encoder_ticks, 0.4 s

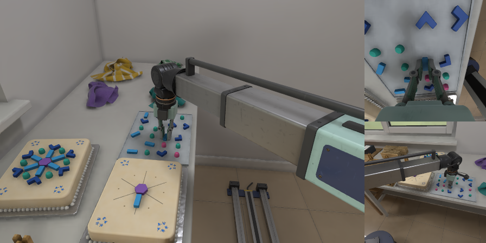R joints -4 84 171 171 0 -84 46, 844 54 21, 0 0 -100, -67 -75 0, 12. Torso joints 698. Base. Camera 208 379 538, 72 -44 -54, -51 -86 3
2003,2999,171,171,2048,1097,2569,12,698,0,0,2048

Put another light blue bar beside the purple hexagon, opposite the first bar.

2000,3027,167,167,2048,1069,2566,10,698,0,0,2048
